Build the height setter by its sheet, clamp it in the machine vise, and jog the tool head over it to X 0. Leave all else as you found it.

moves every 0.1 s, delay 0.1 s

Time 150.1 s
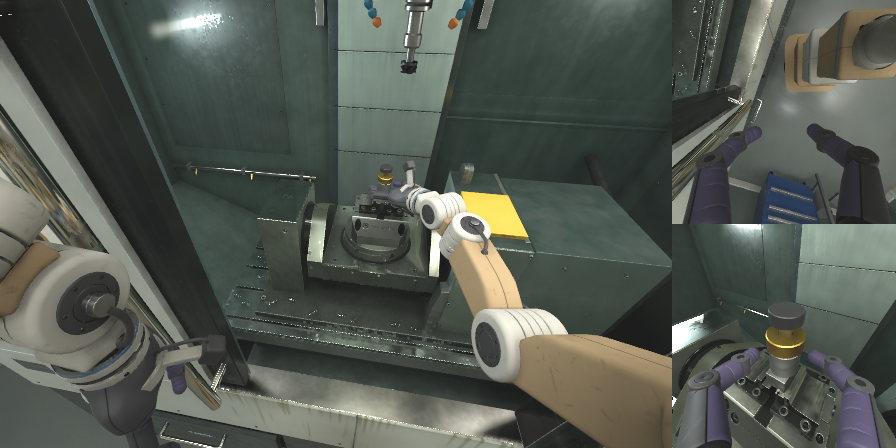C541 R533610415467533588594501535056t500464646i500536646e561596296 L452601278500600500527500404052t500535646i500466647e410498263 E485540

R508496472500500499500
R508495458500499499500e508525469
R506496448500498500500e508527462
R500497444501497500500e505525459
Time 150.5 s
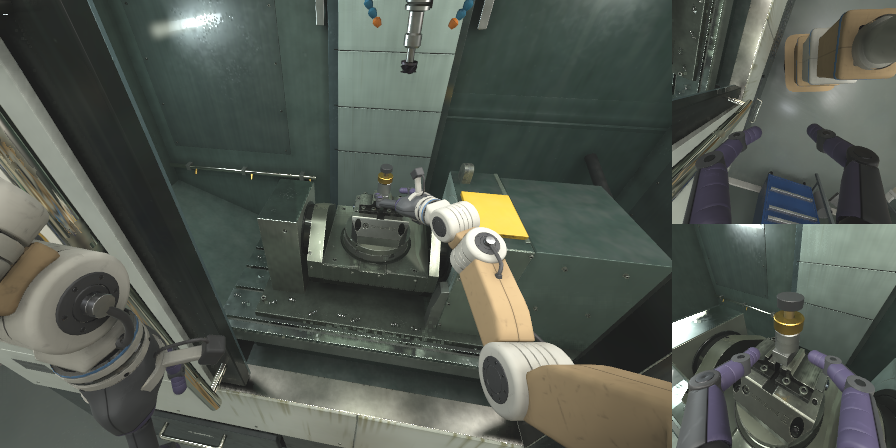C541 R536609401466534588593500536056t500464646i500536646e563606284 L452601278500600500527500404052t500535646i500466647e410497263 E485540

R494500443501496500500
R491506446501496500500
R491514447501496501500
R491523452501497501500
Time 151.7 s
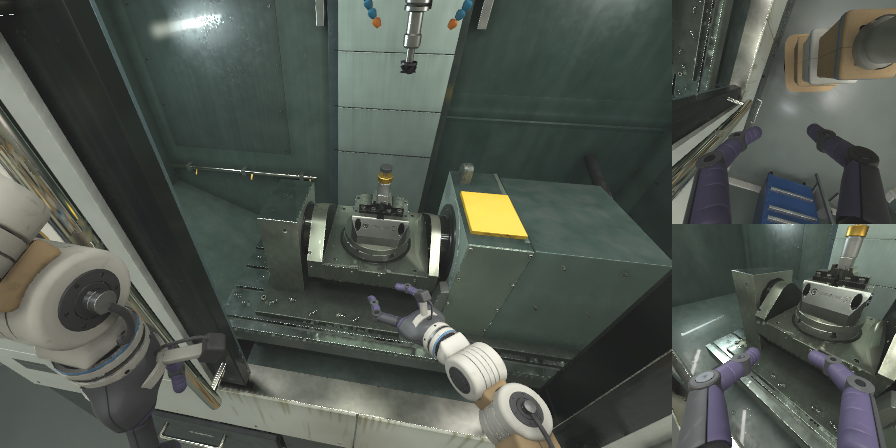C540 R528642345455531584588500547056t500464646i500536646e563615230 L452601279500600500527500404052t500535646i500466647e410498264 E485540

R494536459500497500500
R495528468
R496520477500498501500
R498510488
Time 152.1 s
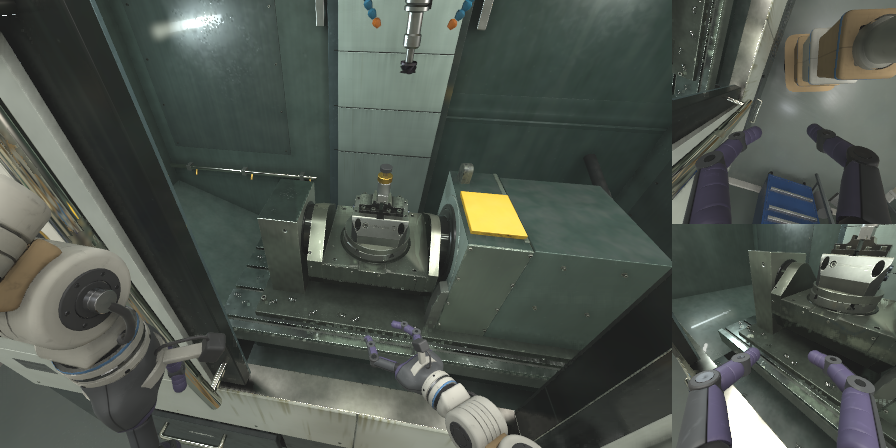C540 R526654332453531583587500550056t500464646i500536646e564612222 L452601279500600500527500404052t500535646i500466647e410498264 E485540

R500503495
hold
hold
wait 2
R500499500
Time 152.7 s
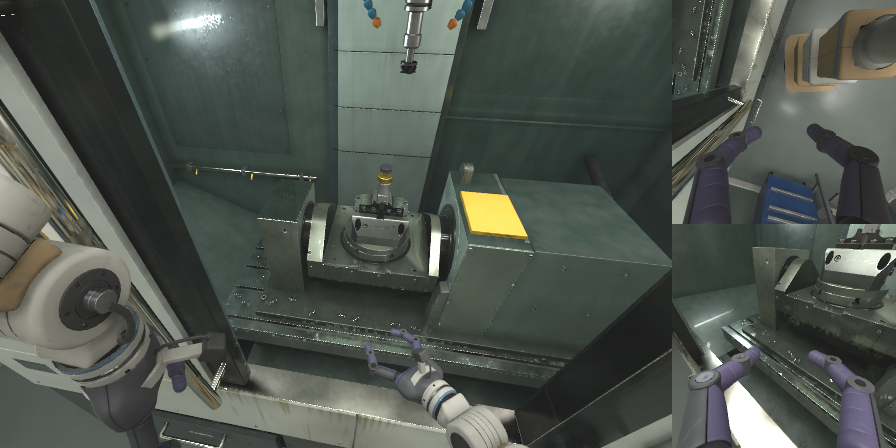C540 R525655330452531582586500550056t500464646i500536646e564612221 L452601279500600500527500404052t500535646i500466647e410498264 E485540

hold
R501499500
hold
hold
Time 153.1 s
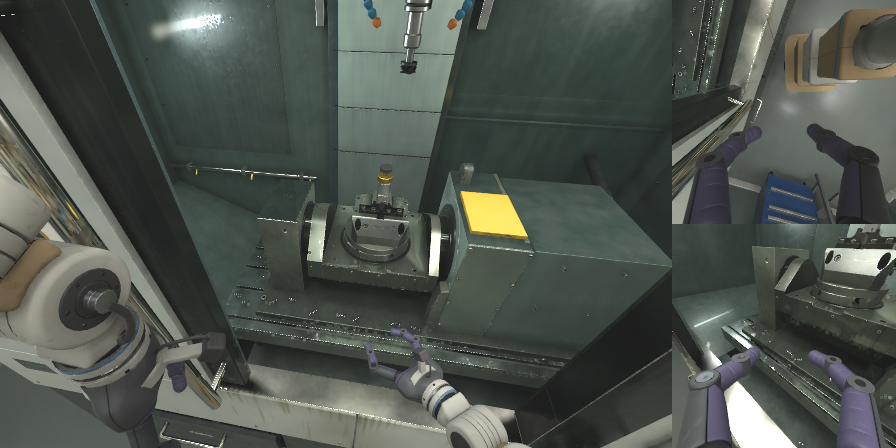C540 R526656331452531582586500550056t500464646i500536646e564612222 L452601279500600500527500404052t500535646i500466647e410498264 E485540

hold
B498499499
B493496496
B485492492
B477487488
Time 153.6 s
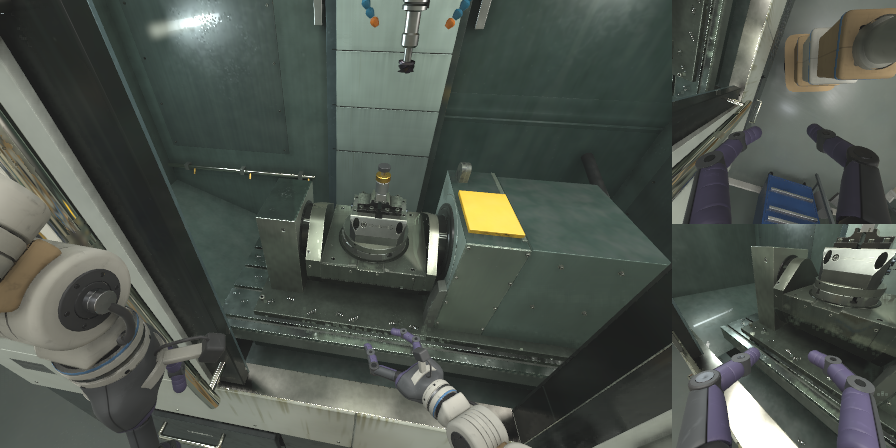C541 R526656330452531582586500550056t500464646i500536646e566612220 L452601279500600500527500404052t500535646i500466647e411498262 E485540

R502498497501500500500 B469483484
R503499498 B462479480
B455476477
B449473474
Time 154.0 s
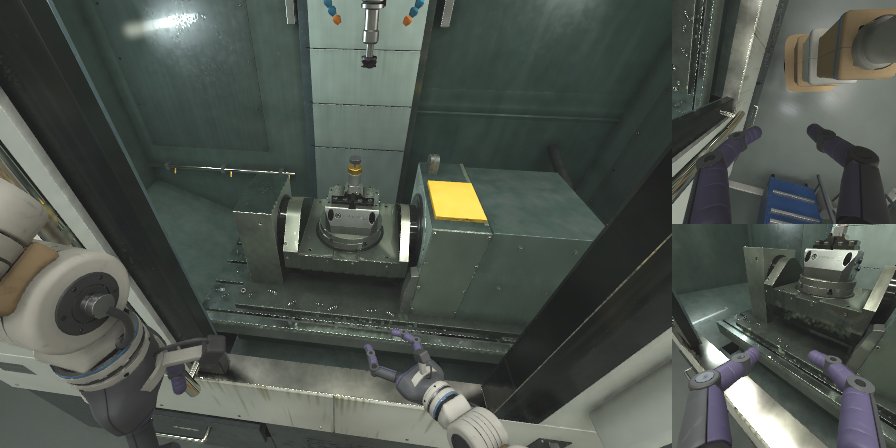C541 R526656330452531582586500550056t500464646i500536646e563612223 L452601278500600500527500404052t500535646i500466647e408497264 E485540

B446472472
B443470470
B440469468
B441469469
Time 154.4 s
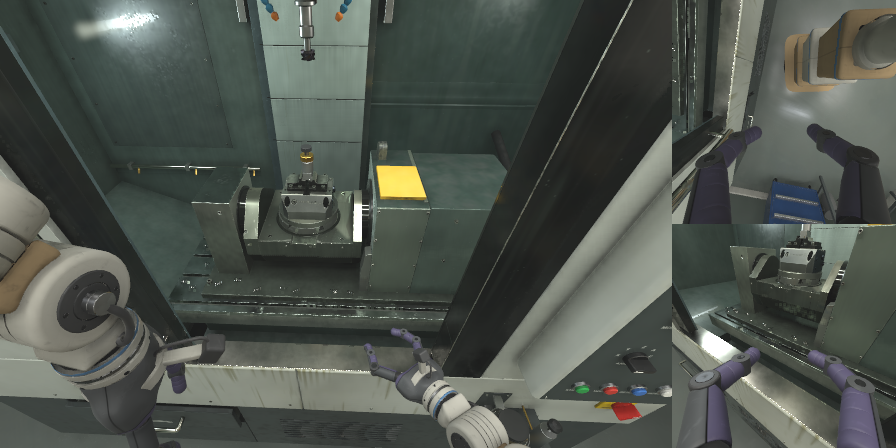C541 R526656330452531582586500550056t500464646i500536646e564612221 L452601279500600500527500404052t500535646i500466647e410498263 E485540

B441469470
B443470471
B446471472
B450473474
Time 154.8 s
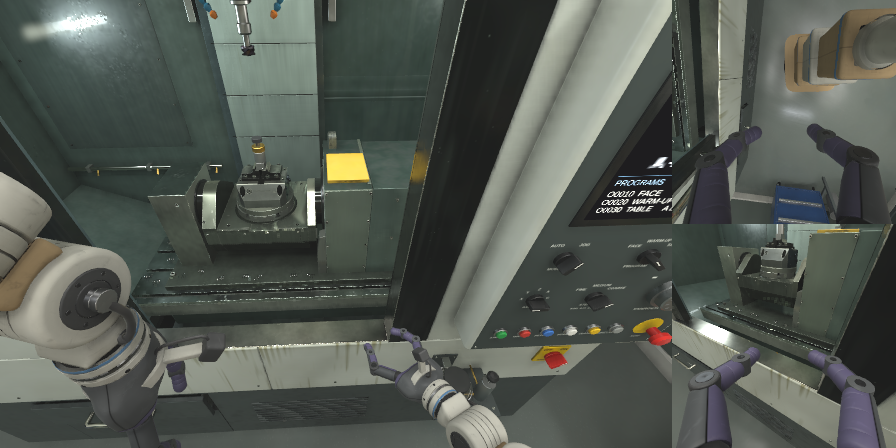C540 R525656331452531582586500550056t500464646i500536646e564612222 L452601279500600500527500404052t500535646i500466647e410498264 E485540

B456476477
B463480480
B470484484
B478488488
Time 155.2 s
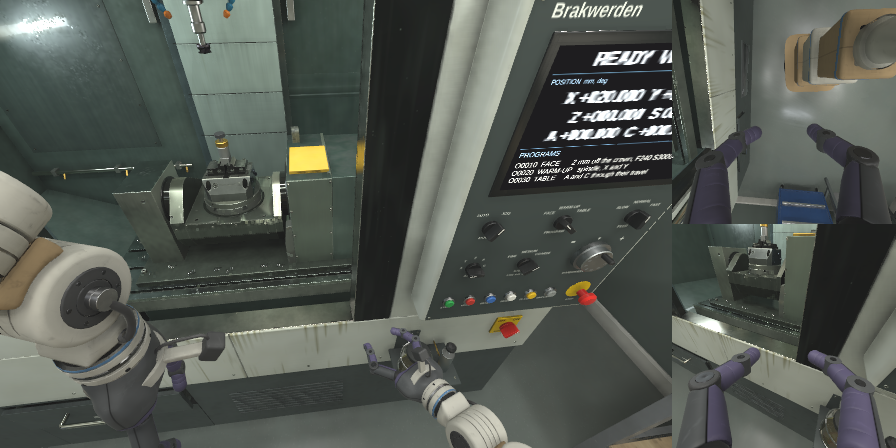C540 R525656331452530582586500550056t500464646i500536646e563612223 L451601280500600500527500404052t500535646i500466647e409498264 E485540

B487493493
R498499500 B494496496
B501492495
B506483489
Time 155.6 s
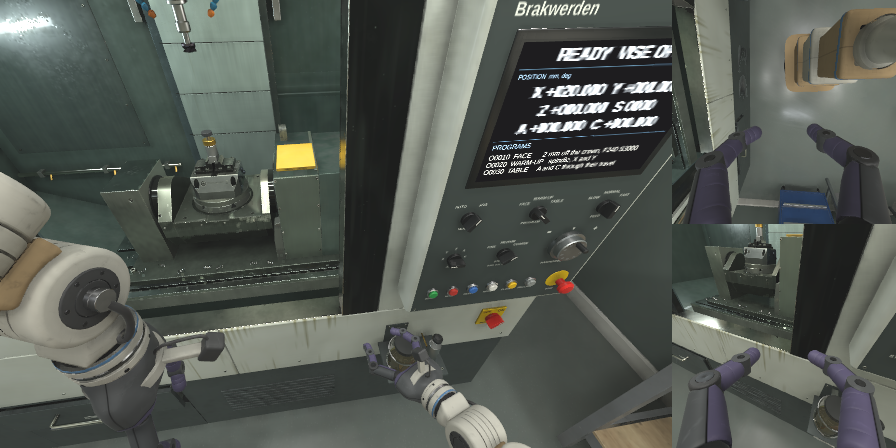C540 R526655331452531582586499550056t500464646i500536646e565612223 L452601280500600500527500404052t500535646i500466647e410498264 E485540

B510470482
B513459475
B516449468
B518442463
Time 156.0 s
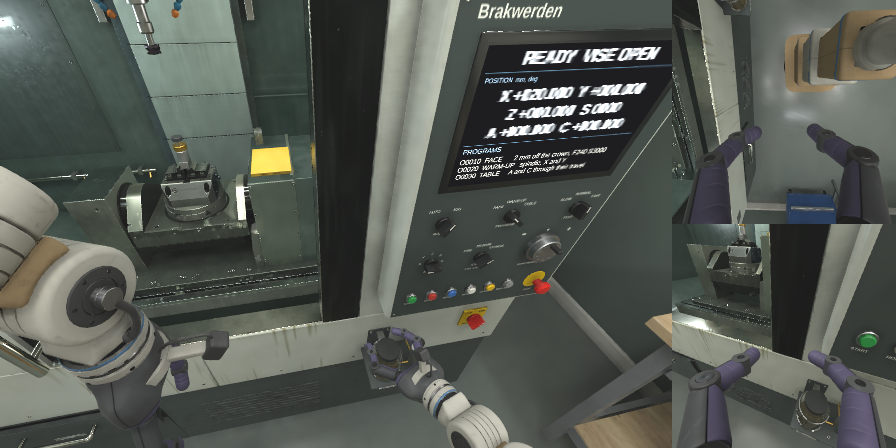C540 R526656331452531582586500550056t500464646i500536646e563612221 L453601280500600500527500404052t500535646i500466647e408498261 E485540

B519437460
B519434459
B518436460
B518438461
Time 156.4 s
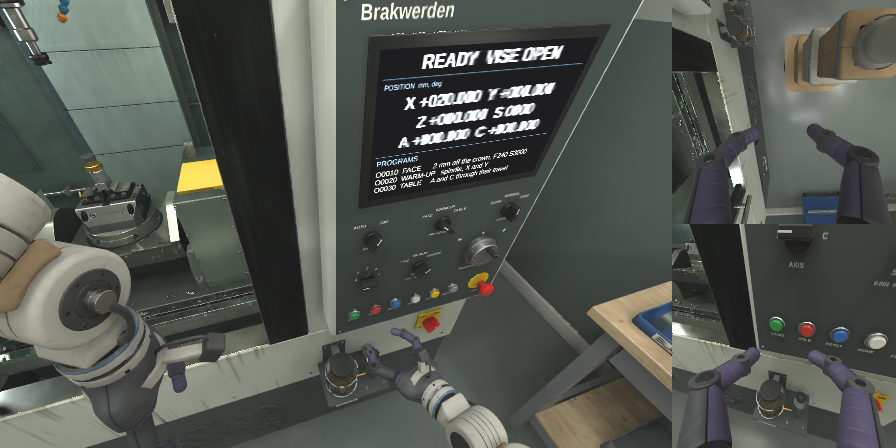C541 R526656330452531582586500550056t500464646i500536646e564612221 L452601279500600500527500404052t500535646i500466647e410498263 E485540

B516445465
B514454471
B511464477
B508476485
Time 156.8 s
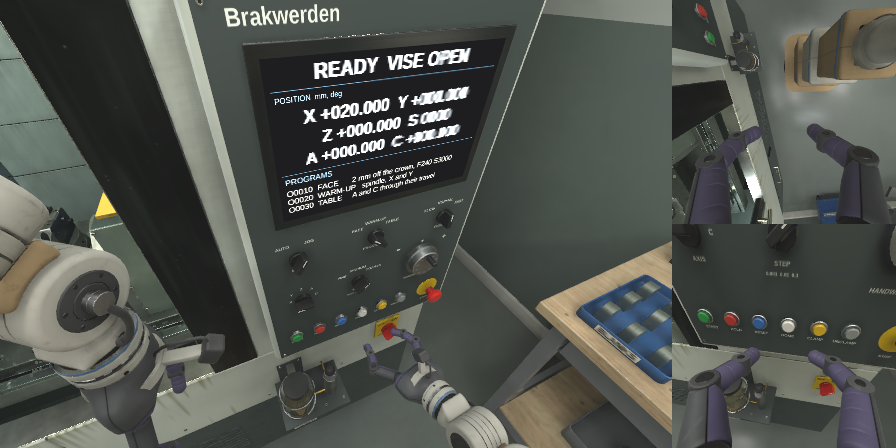C541 R525656330452531582586500550056t500464646i500536646e561612220 L451601278500600500527500404052t500535646i500466647e407498261 E485540

B504487492
hold
hold
hold
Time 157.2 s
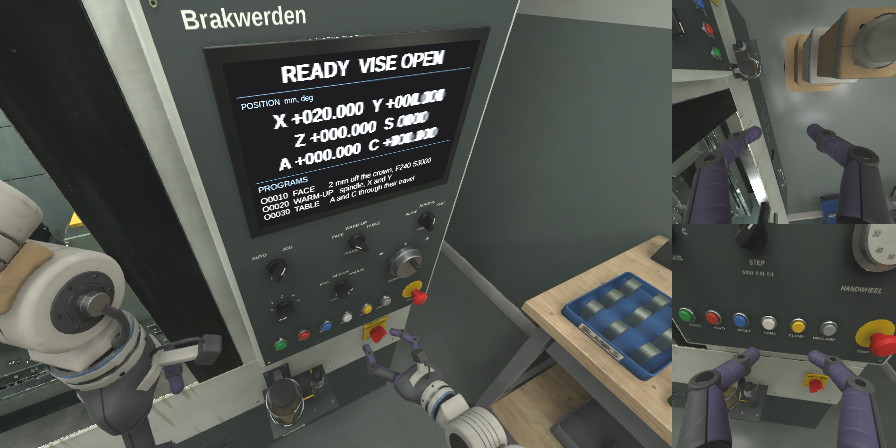C540 R525655330452531582586500550056t500464646i500536646e564612221 L451601279500600500527500404052t500535646i500466647e409498263 E485540

hold
hold
hold
hold
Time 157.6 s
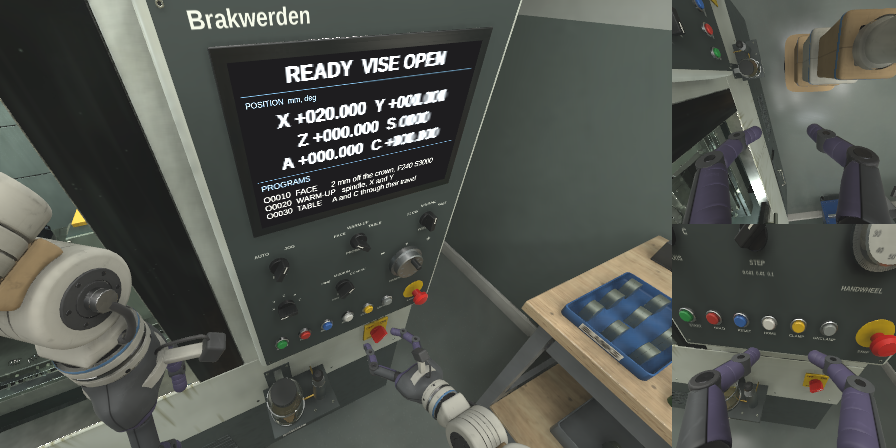C541 R525656331452531582586500550056t500464646i500536646e564612221 L452601279500600500527500404052t500535646i500466647e410498264 E485540

hold
Rt500502500i500499501
Rt500518503i500498504
Rt500540502i500485508
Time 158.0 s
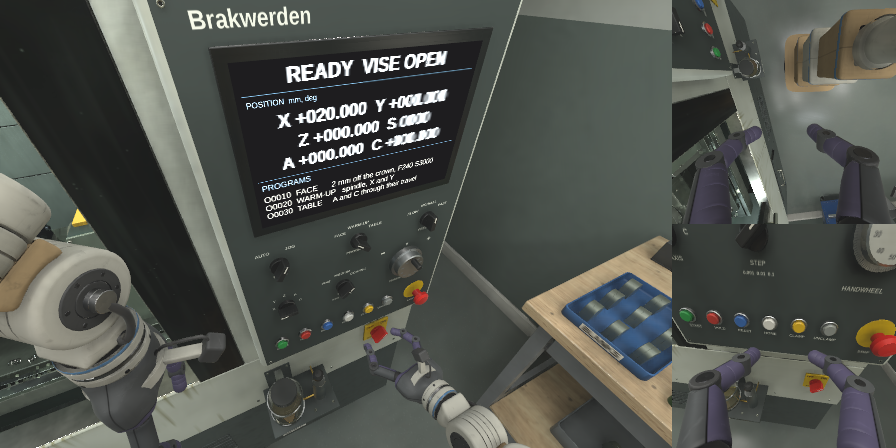C540 R526656331452531582586500550052t500468647i500536648e564612222 L452601279500600500527500404052t500535646i500466647e410498264 E485540

Rt500558493i500479508
Rt500559482i500476505
Rt500538483
Rt500521487i500486499
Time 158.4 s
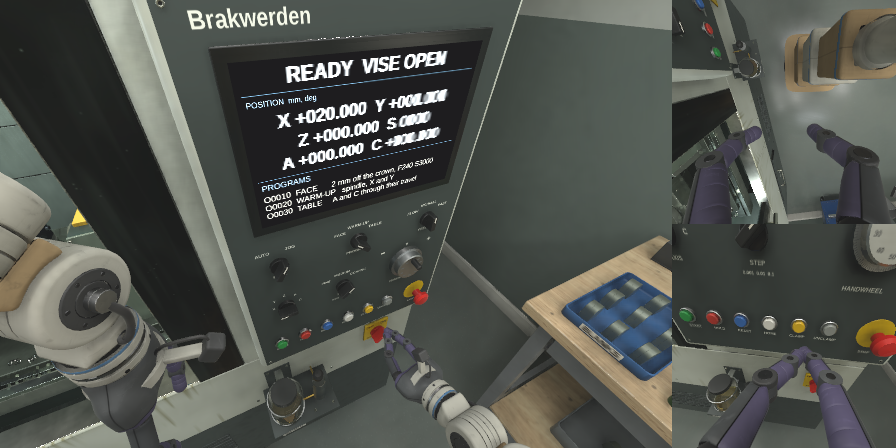C540 R525656331452531582586500550000t500521644i500530657e564612222 L452601279500600500527500404052t500535646i500466647e410498264 E485540

Rt500509494i500483499
Rt500505495i500478493
Rt500494499i500476479
Rt500485499i500478460
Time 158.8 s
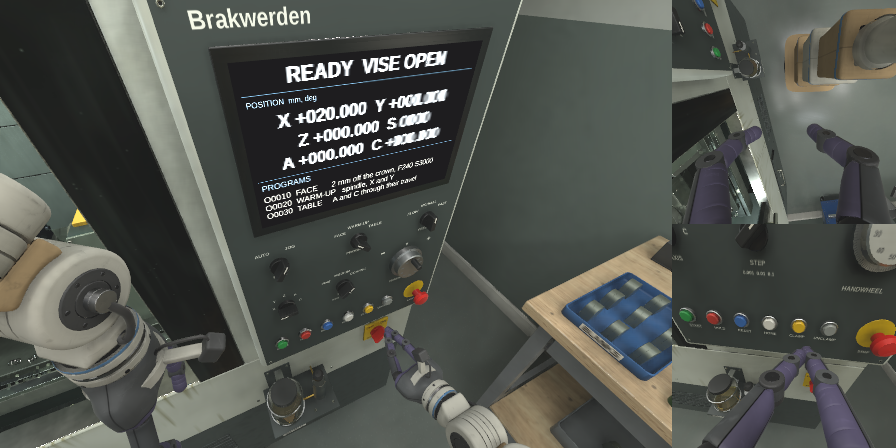C540 R526656331452531582586500550000t500517645i500525655e564612222 L452601279500600500527500404052t500535646i500466647e410498264 E485540

Rt500482500i500488458
Rt500482502i500489466
Rt500492500i500495481
Rt500497500i500502495
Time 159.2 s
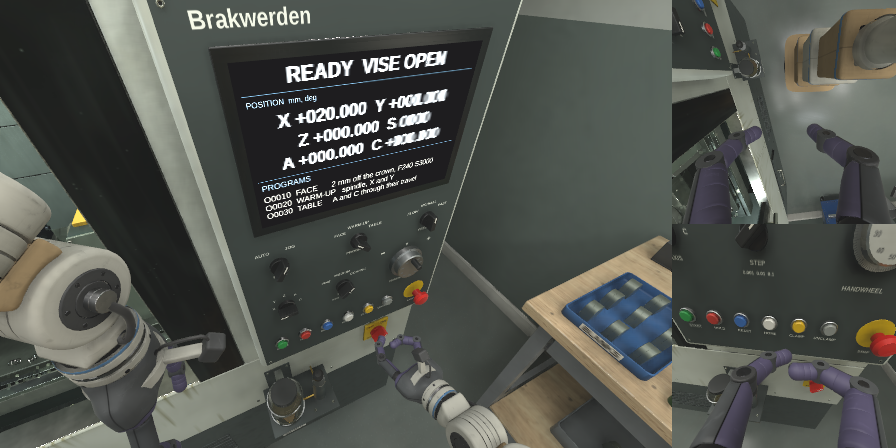C540 R526656331452531582586500550000t500499645i500512614e564612222 L452601279500600500527500404052t500535646i500466647e410498264 E485540

Rt500501499i500501496
R500500503t500501500i500500496
R500502512501499501500t500502500i500499496
R499504523502498502500t500500501
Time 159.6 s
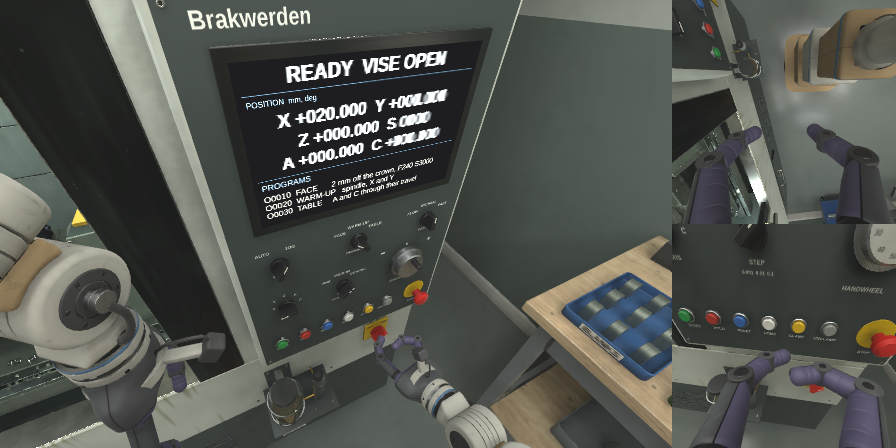C540 R525656333452530582586500551000t500500645i500513610e565613224 L452601279500600500527500404052t500535646i500466647e410498264 E485540

R497505532503497502500
R495505535503497502500t500499501
R494502527t500500501i500499499
R494499516
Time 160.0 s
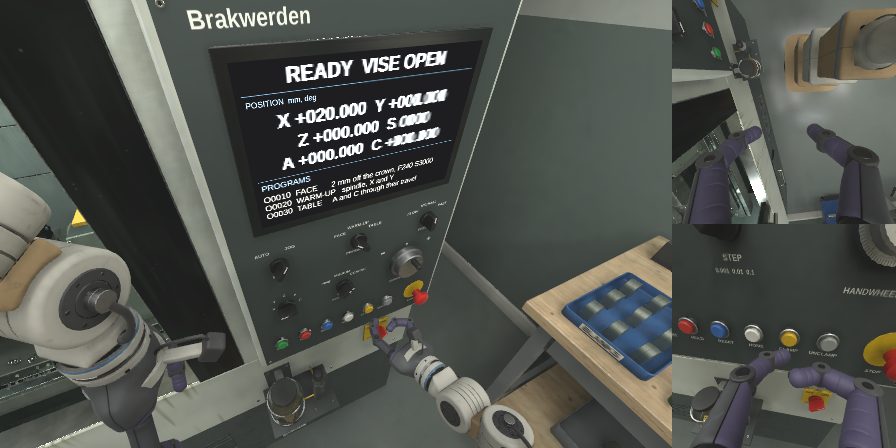C541 R523658346448525581584500554000t500499646i500512608e566616238 L452601279500600500527500404052t500535646i500466647e410498263 E485540

R495498509
R496498506
R497499505
R497499504
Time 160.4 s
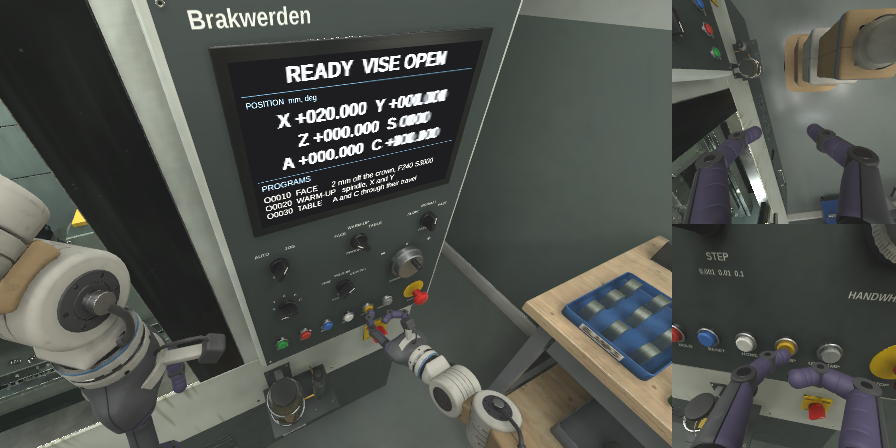C540 R522658350448526581584500554000t500500645i500511608e565616242 L452601279500600500527500404052t500535646i500466647e410498264 E485540

hold
R501499498
R507499486t500499501
R515494476501498500500t500499501
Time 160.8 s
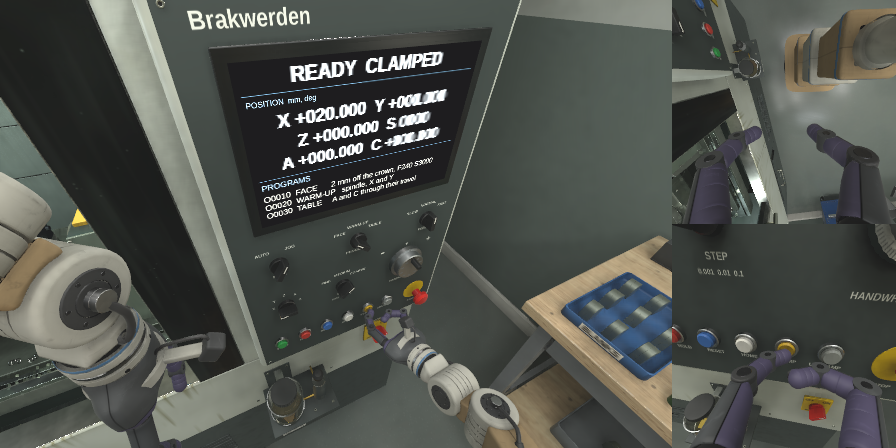C541 R523658348448526581584500554000t500500646i500511608e566616240 L452601279500600500527500404052t500535646i500466647e410498264 E485540

R526483474502494502500
R534471481504489504500
R536463492505484505500
R537458502505481505500
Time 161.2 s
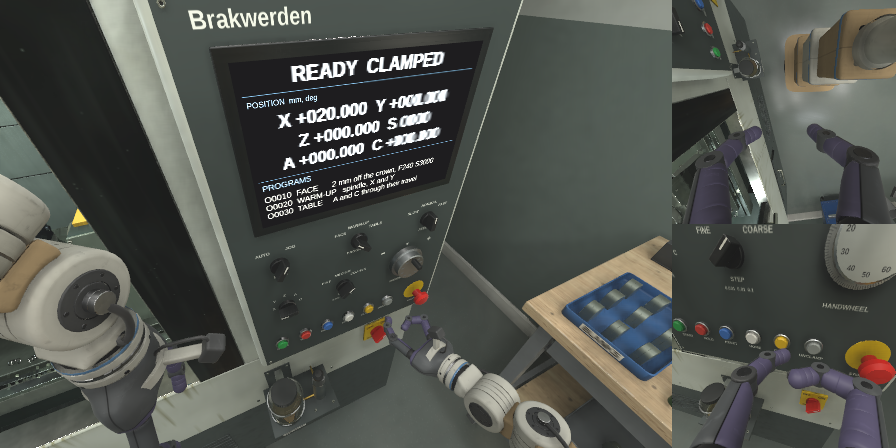C540 R536646340434519573574501567000t500500646i500511608e580614236 L452601279500600500527500404052t500535646i500466647e410498264 E485540

R537456506505480506500
R535457506505481506500
R535455506506481506500
R530459507505483506500
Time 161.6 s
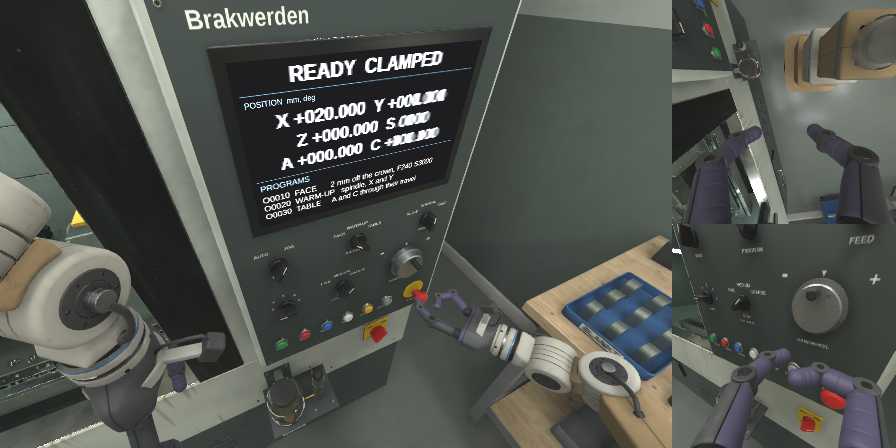C541 R550629342416509554554500584000t500500646i500511608e601608250 L452601279500600500527500404052t500535646i500466647e409498263 E485540

R519470511503488504500
R508482512502493502500
R500492507
hold
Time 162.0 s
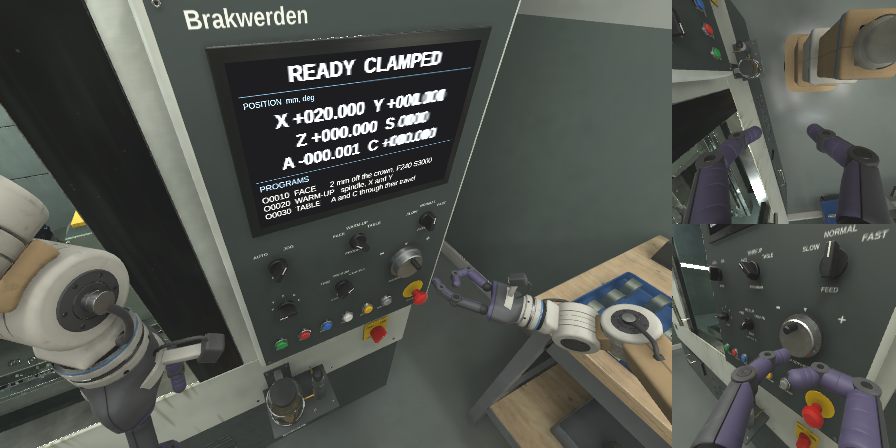C541 R553624346412506547547500588000t500500646i500511608e608602261 L452601279500600500527500404052t500535646i500466647e409498263 E485540

R499498498
hold
hold
R495499506
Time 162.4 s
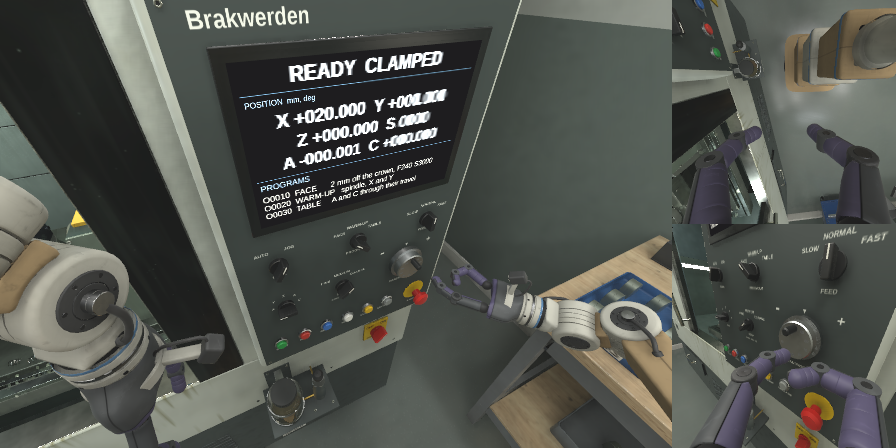C541 R553624346412506547547500588000t500500646i500511608e608602261 L452601279500600500527500404052t500535646i500466647e409498263 E485540

R491499513
R490498517
R491496515
R492493509500500500500
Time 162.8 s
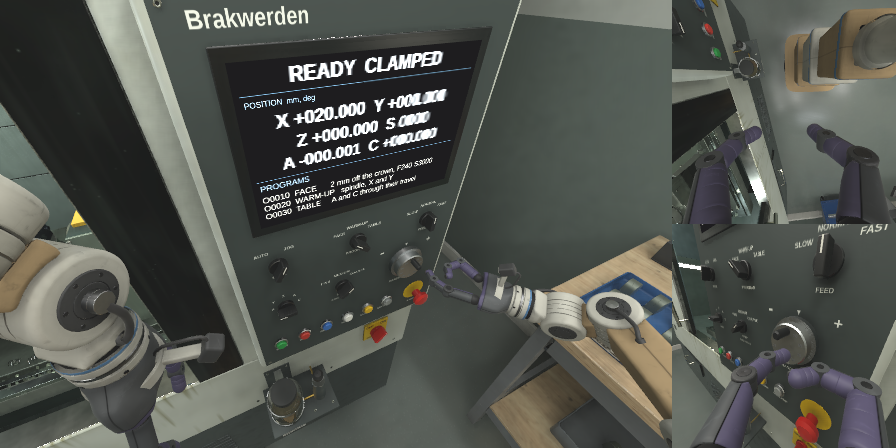C541 R550623352412505546547500588000t500500646i500511608e606601267 L452601279500600500527500404052t500535646i500466647e409498263 E485540

R492490502
R489489495
R485489492
R482493490
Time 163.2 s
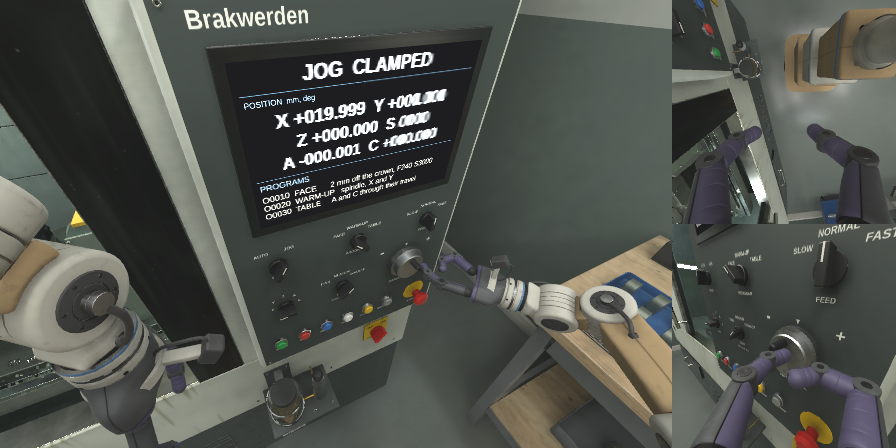C541 R545619352412505547547500588000t500501646i500511608e604603266 L452601279500600500527500404052t500535646i500466647e409498263 E485540

R481500490
R483508491
R486514493
R493518496
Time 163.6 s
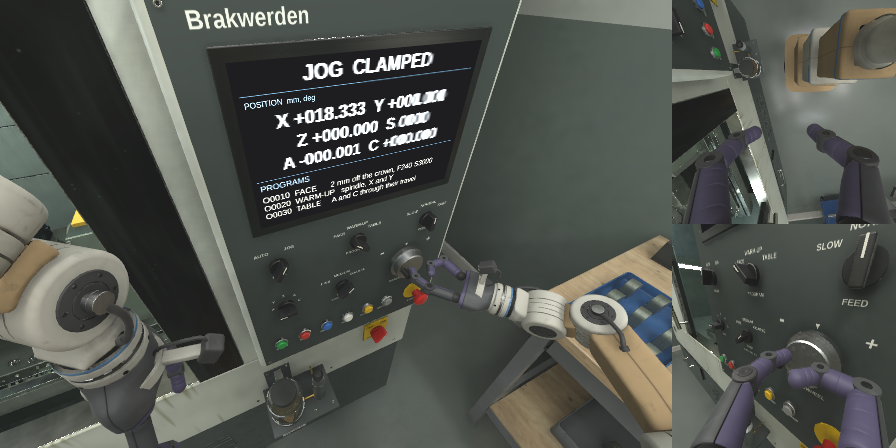C541 R539624349412505546547500589000t500500646i500511608e601606263 L452601279500600500527500404052t500535646i500466647e410498263 E485540

R500519499
R508516502
R513512505
R516506506
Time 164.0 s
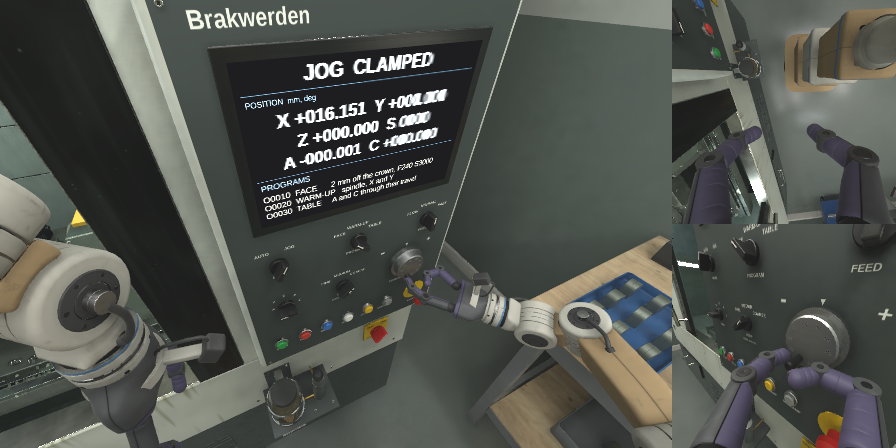C541 R542630351412505546546500589000t500498647i500511608e601604267 L452601279500600500527500404052t500535646i500466647e410498263 E485540

R517499507
R516492506t500502499
R514486505
R508481502t500504498
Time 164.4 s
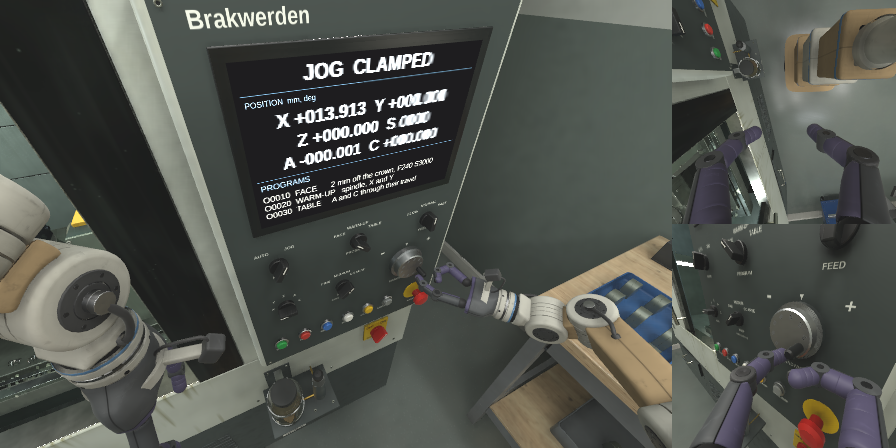C541 R548629353412505546546500589000t500497647i500511608e605601270 L452601279500600500527500404052t500535646i500466647e410498263 E485540

R503478500
R495479497t500504498
R489481494t500503499
R483486491
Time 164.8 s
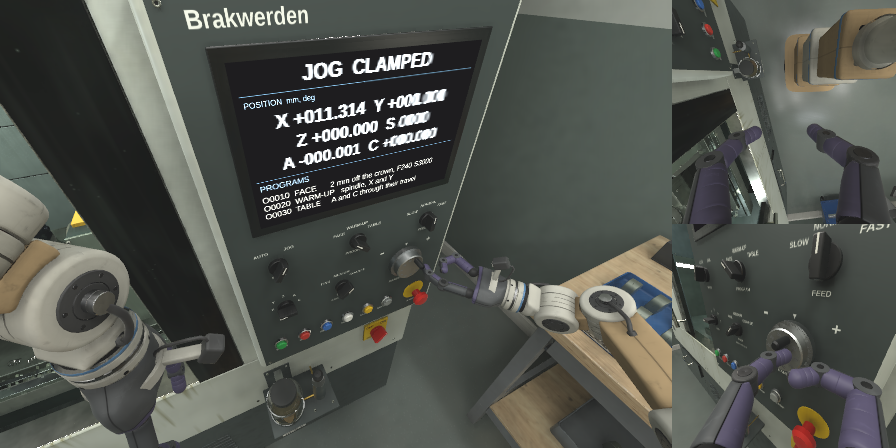C541 R548621353412506547547500588000t500502645i500511608e605602267 L452601279500600500527500404052t500535646i500466647e409498263 E485540

R480493490
R480501490t500498501
R482508491t500497501
R488514493t500496502
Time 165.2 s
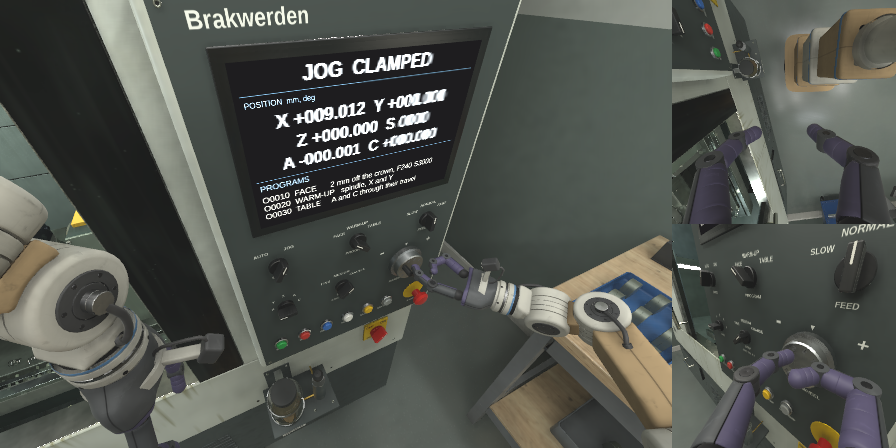C541 R540622350412505547547500588000t500503645i500511608e601606263 L452601279500600500527500404052t500535646i500466647e409498263 E485540

R494518496t500496502
R501518499t500496502
R507517502
R512512505
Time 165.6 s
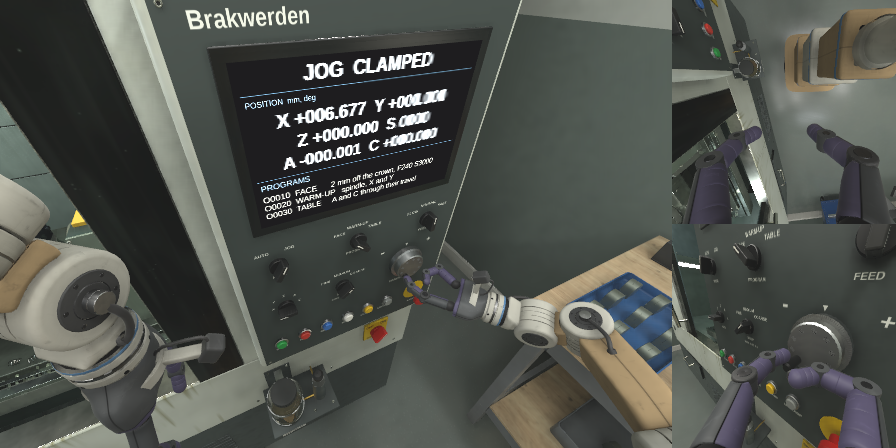C541 R541630350412505546546500589000t500497647i500511608e601605265 L452601279500600500527500404052t500535646i500466647e410498263 E485540

R516506506
R518498507t500502499
R517492506t500503498
R513485505t500504498
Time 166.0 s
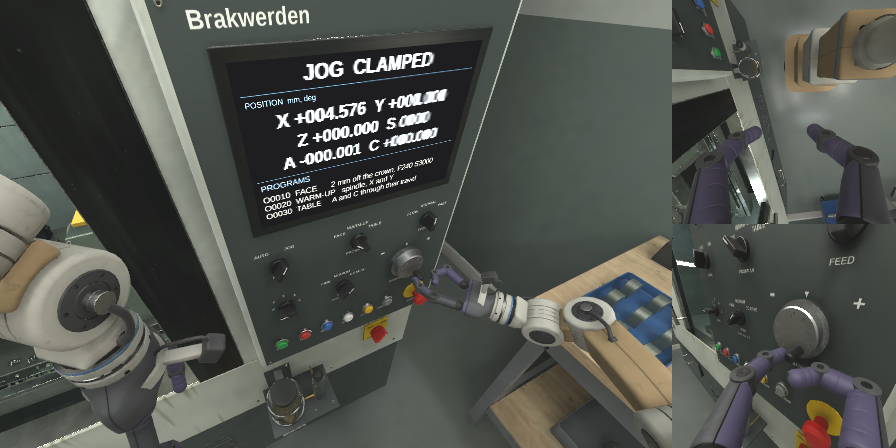C541 R547630353412505546546500589000t500496648i500511608e604602270 L452601279500600500527500404052t500535646i500466647e410498263 E485540

R508481503
R503481501t500505498
R499484498t500505498
R497488497t500503498
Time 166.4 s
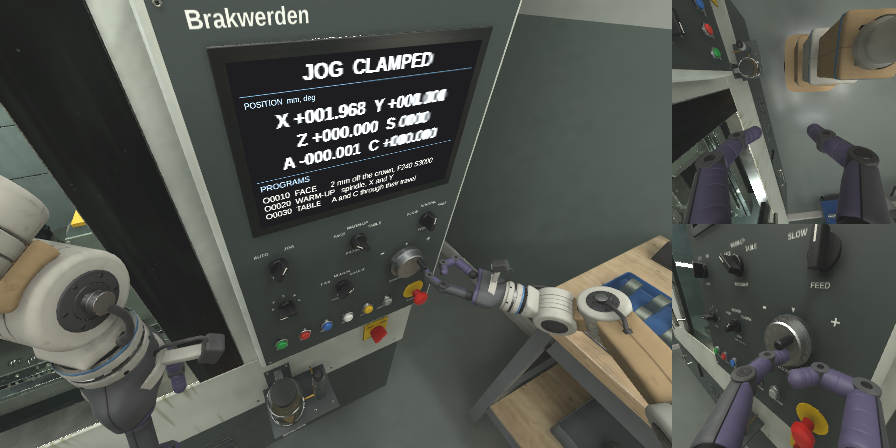C541 R550624354412506547547500588000t500501646i500511608e605601269 L452601279500600500527500404052t500535646i500466647e409498263 E485540

R496491497
R496494497
R497495497t500498501
hold
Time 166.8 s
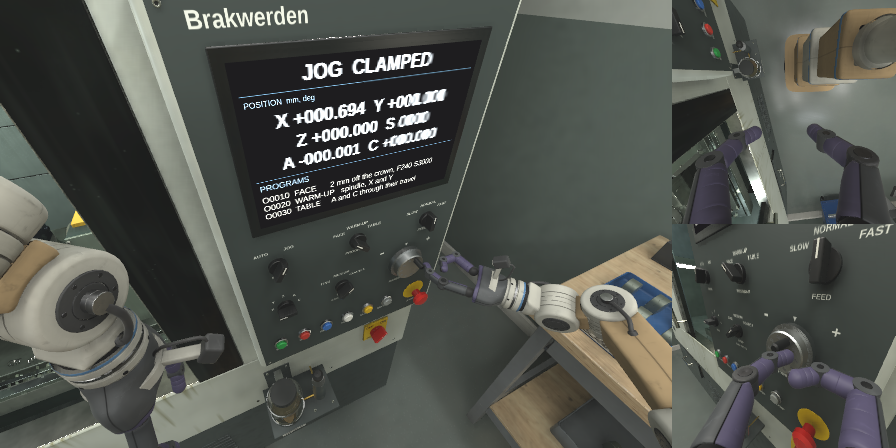C541 R549621354412505547547500588000t500503644i500511608e605602268 L452601279500600500527500404052t500535646i500466647e409498263 E485540

R498497498t500497502
Rt500497502
R498498498t500497502
Rt500496502
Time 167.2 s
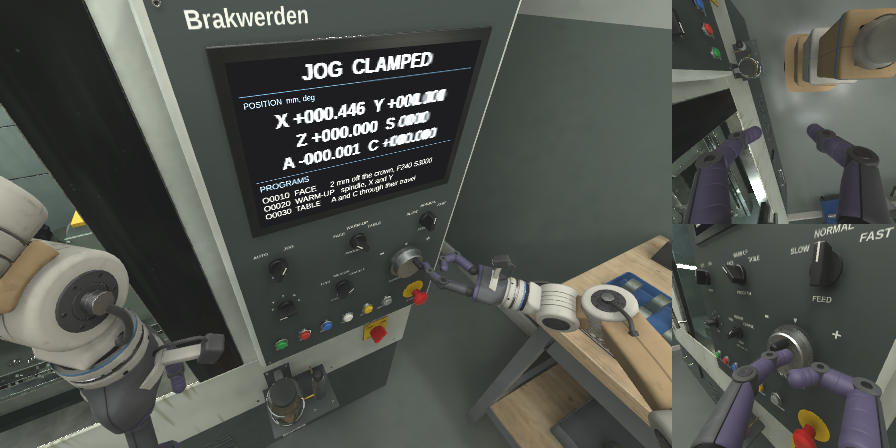C541 R548621354412505547547500588000t500502645i500511608e605602268 L452601279500600500527500404052t500535646i500466647e409498263 E485540

R497498498
R498498498
Rt500496502
hold
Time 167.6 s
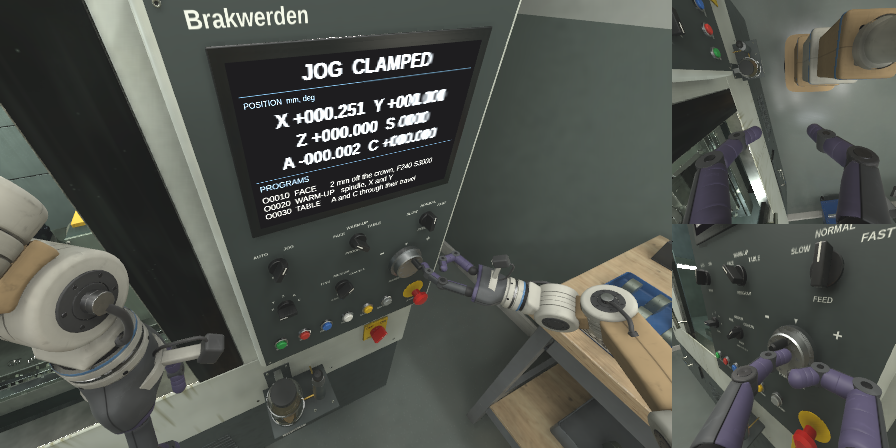C541 R548621353412505547547500588000t500500646i500511608e605602268 L452601279500600500527500404052t500535646i500466647e409498263 E485540

hold
hold
R498498498
hold
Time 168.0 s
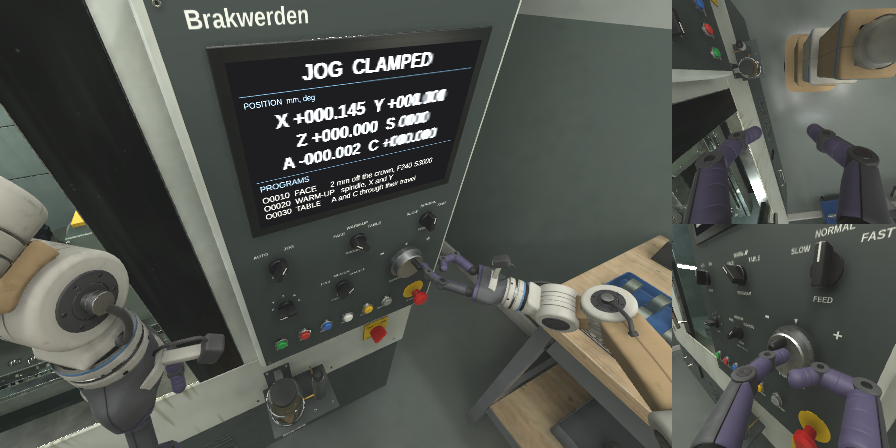C541 R548621353412505547547500588000t500499647i500511608e605602268 L452601279500600500527500404052t500535646i500466647e409498263 E485540

R498497498t500499501
hold
hold
Rt500499500
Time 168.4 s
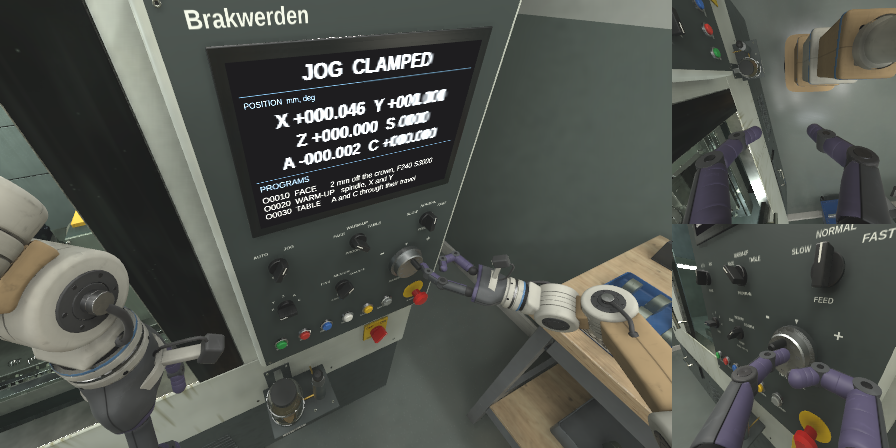C541 R548621353412505547547500588000t500499646i500511608e605602267 L452601279500600500527500404052t500535646i500466647e409498263 E485540

hold
hold
Rt500499500
Rt500500499
R498498498
hold
R498498498t500500501
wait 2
R504498487
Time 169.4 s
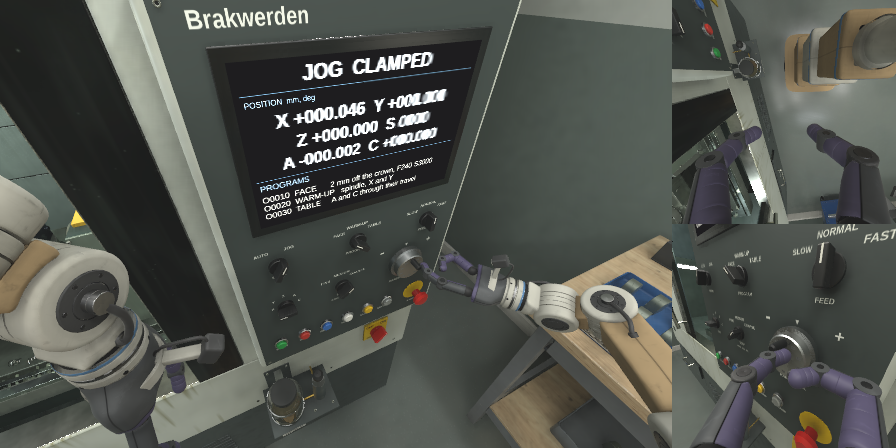C541 R548621353412505547547500588000t500500646i500511608e605602267 L452601279500600500527500404052t500535646i500466647e409498263 E485540

R509499476
R514502465
R517505458
R519507455
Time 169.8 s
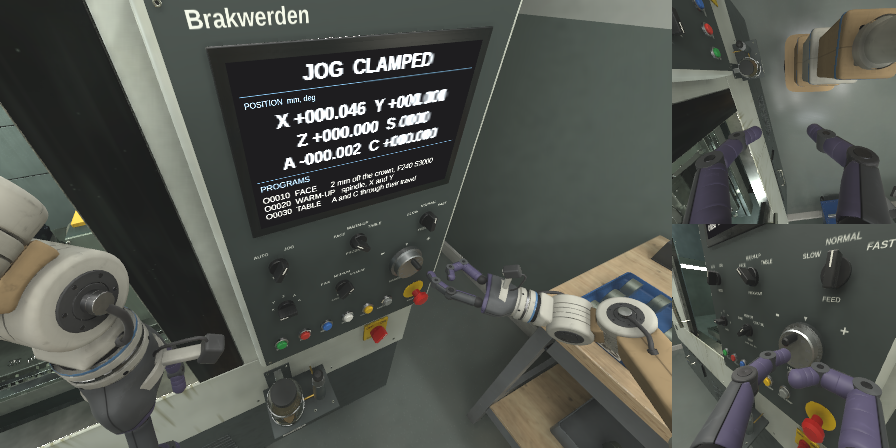C541 R552622343412506547547500588000t500500646i500511608e608603255 L452601279500600500527500404052t500535646i500466647e409498263 E485540

R518508457
R514507466
R510505475
R504501487
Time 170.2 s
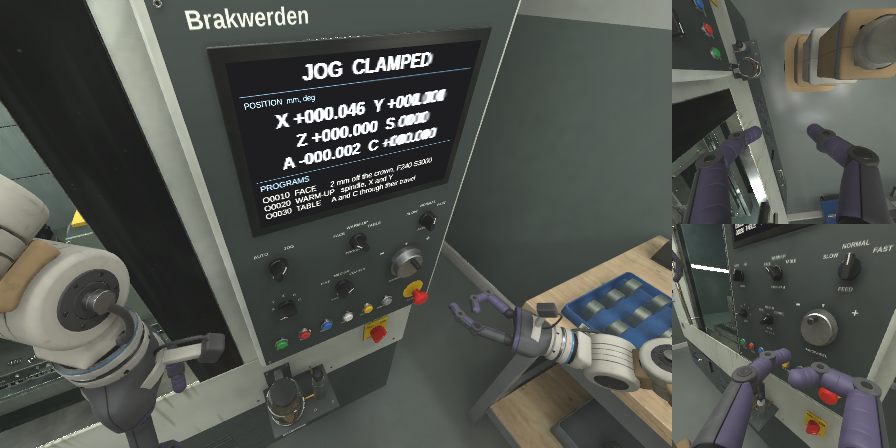C540 R559625328412506547547500588000t500500647i500511608e611601243 L452601279500600500527500404052t500535646i500466647e409498264 E485540

R501499495
hold
hold
Ri500500501
